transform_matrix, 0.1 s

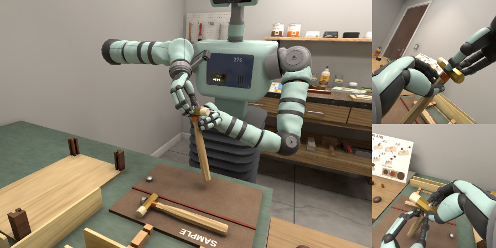R 480 9 1092, 10 57 -82, 99 -15 2, 15, tips 12 24 104, 19 53 105, 5 51 105. L 474 25 1052, 97 -24 -7, -25 -90 -35, 10, tips 14 -28 105, 19 -52 105, 5 -50 105. Base. Camera 993 224 1260, -85 -39 -35, -42 91 3
right matrix: 0.112 0.989 0.100 0.480 0.811 -0.149 0.566 0.009 0.574 0.018 -0.818 1.092; gripper: 0.015; thumb: 0.012 0.024 0.104; index: 0.019 0.053 0.105; middle: 0.005 0.051 0.105
left matrix: -0.019 -0.255 0.967 0.474 -0.357 -0.901 -0.245 0.025 0.934 -0.350 -0.074 1.052; gripper: 0.010; thumb: 0.014 -0.028 0.105; index: 0.019 -0.052 0.105; middle: 0.005 -0.050 0.105
base: 0.000 0.000 0.000

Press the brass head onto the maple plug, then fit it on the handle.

right matrix: 0.112 0.989 0.100 0.480 0.811 -0.149 0.566 0.010 0.574 0.017 -0.819 1.092; gripper: 0.000; thumb: 0.013 0.029 0.103; index: 0.019 0.050 0.104; middle: 0.005 0.048 0.104
left matrix: -0.019 -0.255 0.967 0.474 -0.357 -0.901 -0.245 0.025 0.934 -0.350 -0.073 1.053; gripper: 0.000; thumb: 0.016 -0.053 0.094; index: 0.018 -0.041 0.101; middle: 0.004 -0.038 0.099
